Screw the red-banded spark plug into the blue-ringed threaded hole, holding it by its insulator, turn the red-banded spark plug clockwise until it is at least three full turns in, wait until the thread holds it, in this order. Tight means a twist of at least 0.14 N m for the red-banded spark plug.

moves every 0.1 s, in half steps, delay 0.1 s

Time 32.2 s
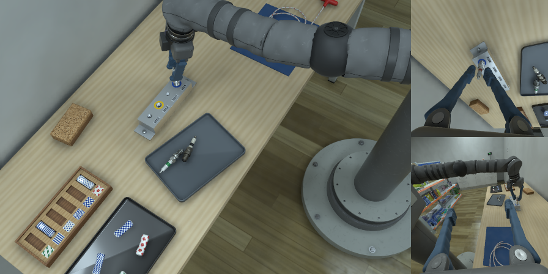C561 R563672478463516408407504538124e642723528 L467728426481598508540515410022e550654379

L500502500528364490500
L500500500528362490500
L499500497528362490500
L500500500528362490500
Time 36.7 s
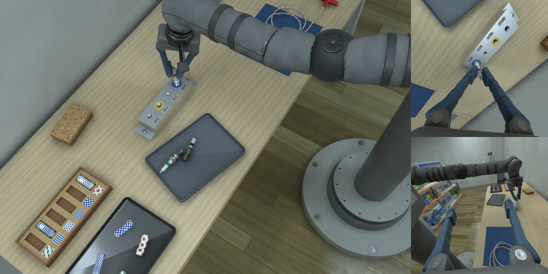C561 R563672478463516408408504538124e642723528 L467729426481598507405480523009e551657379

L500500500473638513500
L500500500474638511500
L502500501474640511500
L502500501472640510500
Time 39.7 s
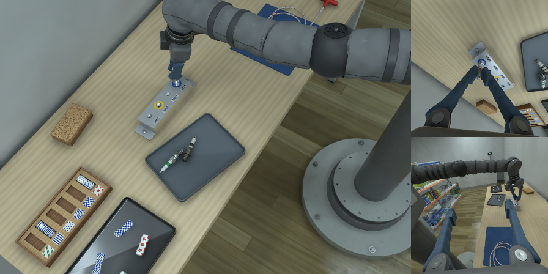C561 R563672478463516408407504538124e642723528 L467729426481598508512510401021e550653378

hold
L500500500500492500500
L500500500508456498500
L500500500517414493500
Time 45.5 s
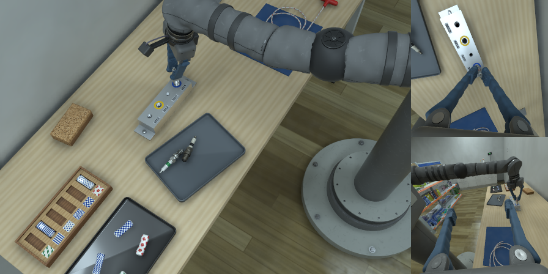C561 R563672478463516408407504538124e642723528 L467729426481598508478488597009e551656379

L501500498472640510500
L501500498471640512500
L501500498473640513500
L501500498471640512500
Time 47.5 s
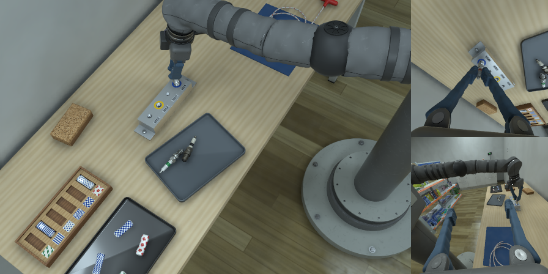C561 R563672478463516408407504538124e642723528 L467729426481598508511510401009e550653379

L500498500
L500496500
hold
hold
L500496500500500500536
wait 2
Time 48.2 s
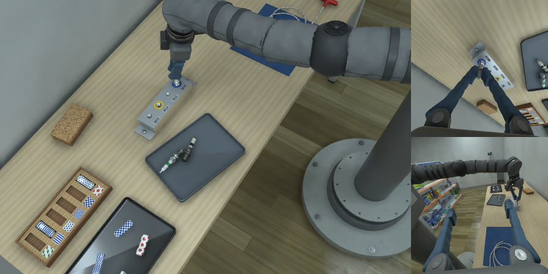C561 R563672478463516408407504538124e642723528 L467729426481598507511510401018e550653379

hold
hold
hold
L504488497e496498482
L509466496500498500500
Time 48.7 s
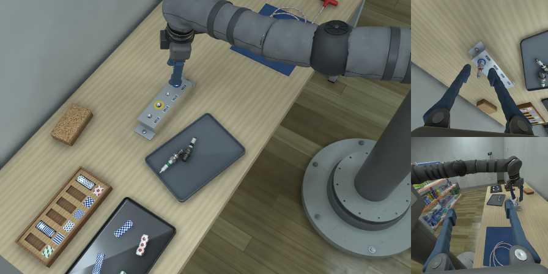C561 R563672478463516408407504538124e642723528 L467728426481598507511510401045e550653378

L515444492503490504500
L521432491510478507500
L526436489515466510500
L526444489519460512500
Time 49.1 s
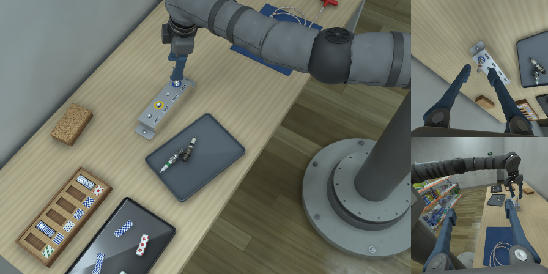C561 R563672479463516408407504538124e643723528 L469720425477597508518512402045e548647365

L525454491520458513500
L525462491520458513500
L525468491523458512500
L527472492524458510500
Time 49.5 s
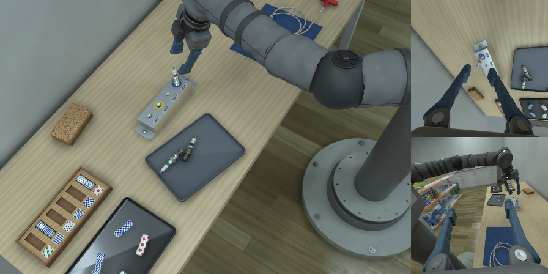C561 R563672478463516408407504538124e643723528 L474712424467594512538525411045e548644350

L531472489526460511500
L536474487526460511500
L541478483524464510500
L545480483519472508500
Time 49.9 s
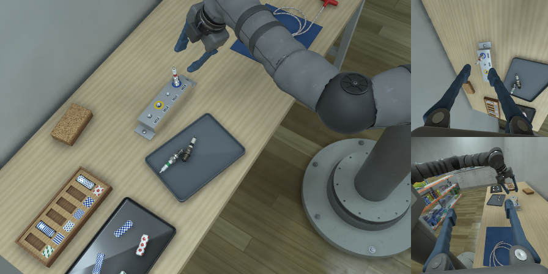C561 R563672478463516408407504538124e642723528 L479708422458589516555540426045e550644339

L539486487513482505500e513508455
L525492491508490502500
hold
hold
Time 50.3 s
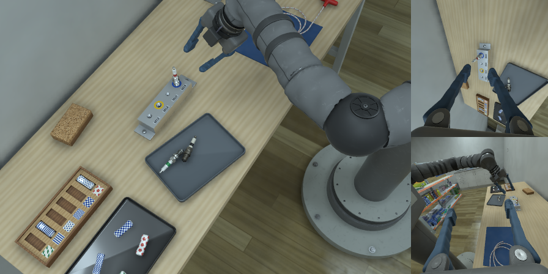C561 R563672478463516408407504538124e642723528 L484706420453586518561547436045e552645333

hold
hold
hold
hold
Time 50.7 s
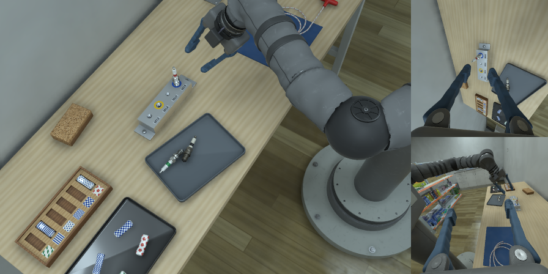C561 R563672478463516408407504538124e642723528 L485706419453586518561547436045e552645333

hold
hold
hold
hold
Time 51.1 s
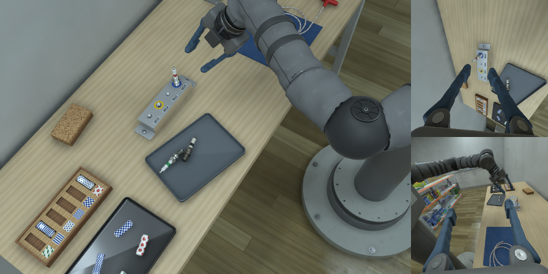C561 R563672478463516408407504538124e642723528 L484706419453586518561547436045e552645333

hold
hold
hold
hold
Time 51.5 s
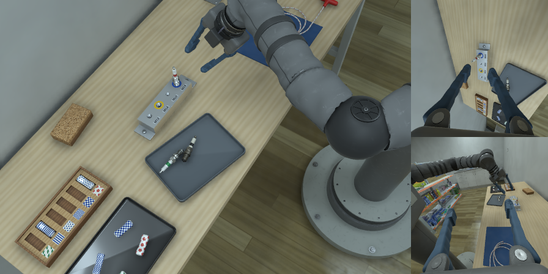C561 R563672478463516408407504538124e642723528 L484706419453586518561547436045e552645333

hold
hold
hold
hold
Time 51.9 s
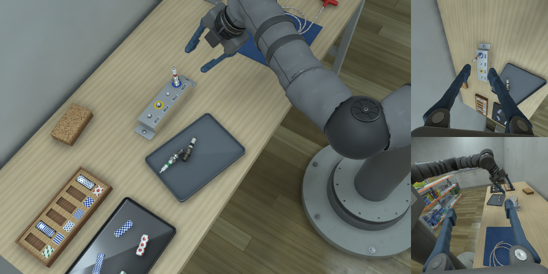C561 R563672478463516408407504538124e642723528 L484706420453586518561547436045e552645333

hold
hold
hold
hold
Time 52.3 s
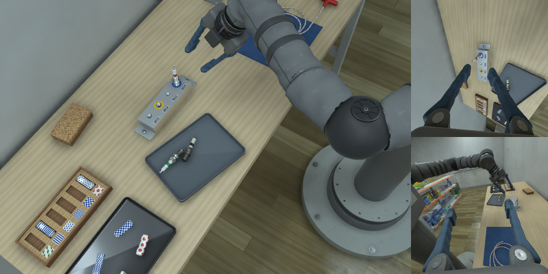C561 R563672478463516408407504538124e642723528 L484706420453586518561547436045e552645333

done
